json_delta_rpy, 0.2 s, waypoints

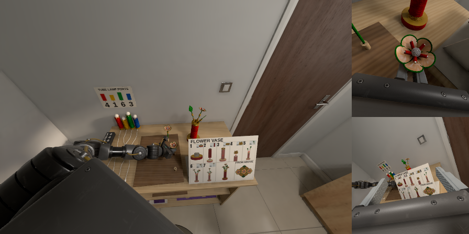R 500 -427 453, 53 85 -7, 79 -52 -33, 110. L 519 318 78, 74 -21 -64, -27 -96 0, 12. Base. Head 33 41. Camera 121 45 809, 63 41 -66, 54 -84 0

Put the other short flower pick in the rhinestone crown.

{"right": {"position": {"x": 0.4, "y": -0.7, "z": -0.8}}, "left": {"position": {"x": 0.0, "y": 0.0, "z": 30.0}, "rotation": {"roll": 0.1, "pitch": 0.1, "yaw": 0.0}, "grip": 0.00}, "base": {"forward": 0.2, "left": 0.1, "turn_left": -0.1}, "head": {"pan": -0.1, "tilt": 0.0}}
